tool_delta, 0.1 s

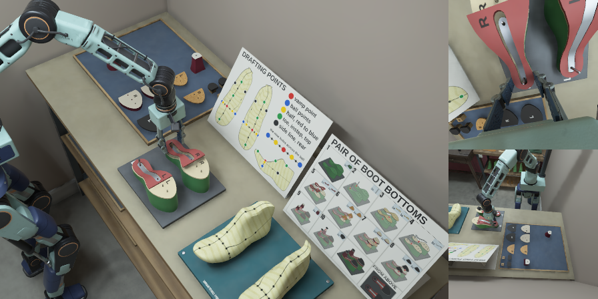R -161 1248 1054, 2 100 3, -79 4 -61, 52. Base. Camera 1323, 1 77 64, 100 -1 0

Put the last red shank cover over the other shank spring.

R500500507500500500487
